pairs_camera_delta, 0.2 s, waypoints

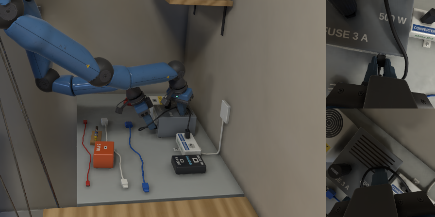R 82 10 1691, 16 69 70, 87 24 -43, 0. L -49 68 1698, 41 79 45, 19 41 -89, 19. Base. Camera 782, 7 -92 -39

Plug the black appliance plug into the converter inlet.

R: position x=-2 y=+15 z=+5 rotation rx=-0.6 ry=-0.5 rz=+1.0 grip=+1 | L: position x=+4 y=+0 z=+1 rotation rx=+0.2 ry=+0.2 rz=-0.4 grip=-18 | base forward=+1 left=+0 turn_left=+0.0
